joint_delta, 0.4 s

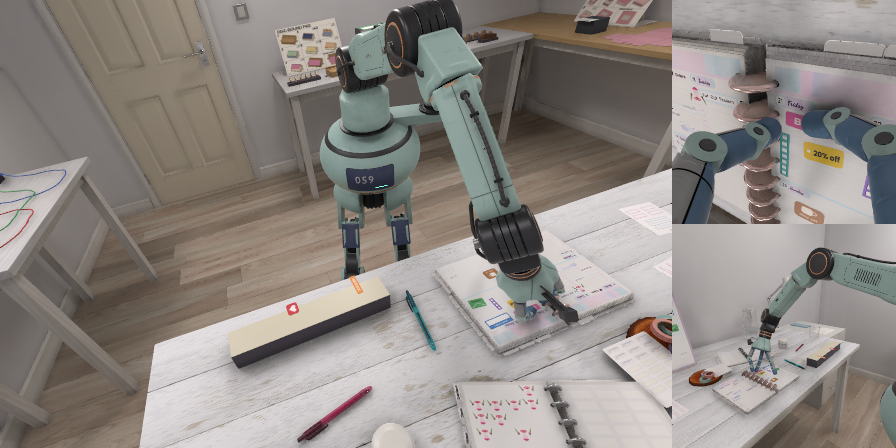R joints -19 60 69 33 52 95, 512 310 790, -21 42 -88, -19 -90 -39, 82, tips 0 -11 148, 20 11 146, -98 57 127. Torso joints 280. Base. Camera 942 23 1353, -78 -14 -62, -6 99 -14

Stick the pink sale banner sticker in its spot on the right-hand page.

R464476503360480631501i499500502m500500500 B500500500
